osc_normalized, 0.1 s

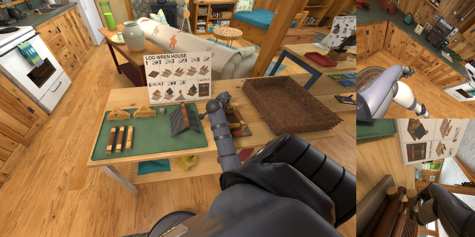R 420 -636 85, -33 -73 -60, 87 -48 11, 11, tips 15 28 124, 15 64 125, 6 45 62, -10 43 56, -22 42 50. L 485 384 507, 89 -7 -45, 6 -96 28, 96, tips 15 12 123, 21 -106 124, 4 -106 125, -13 -107 122, -28 -104 102. Base. Head -36 48. Camera 134 -76 622, 53 -37 -76, -58 -81 -1

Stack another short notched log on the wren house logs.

[0.003, -0.002, -0.027, 0.012, 0.011, -0.002, 1.00, 0.000, 0.000, 0.000, 0.000, 0.000, 0.000, 0.000, 0.000, 0.000, 0.000, 0.000, 0.000, 0.000, 0.000, 0.000, 0.000, 0.000, 0.000, 0.000, 0.000, 0.000, -1.00, 0.000, 0.000, 0.000, 0.000, 0.000, 0.000, 0.000, 0.000, 0.000, 0.000, 0.000, 0.000, 0.000, 0.000, 0.000, 0.000, 0.000, 0.000, 0.000, 0.000]
